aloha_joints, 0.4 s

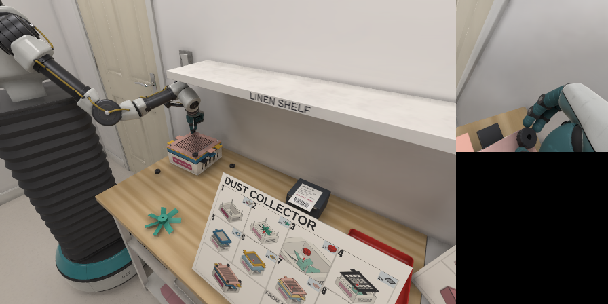R joints 25 26 75 54 -81 -56, 520 -338 114, -1 0 -100, 64 77 0, 26, tips 17 27 124, 23 68 125, 6 69 125, -9 40 60, -20 39 54. Torso joints 452. Base. Camera -13 -1215 647, 55 63 -55, 75 -66 -1
[0.443, 0.447, 1.311, 0.942, -1.414, -0.974, 0.27, 0.017, 0.027, 0.124, 0.023, 0.068, 0.125, 0.006, 0.069, 0.125, -0.009, 0.040, 0.060, -0.020, 0.039, 0.054, 0.452, 0.000, 0.000, 0.000]

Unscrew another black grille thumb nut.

[0.291, 0.407, 1.522, 0.677, -1.232, -0.454, 0.32, 0.015, 0.024, 0.125, 0.024, 0.070, 0.125, 0.006, 0.070, 0.125, -0.010, 0.041, 0.064, -0.021, 0.039, 0.058, 0.452, 0.000, 0.000, 0.000]
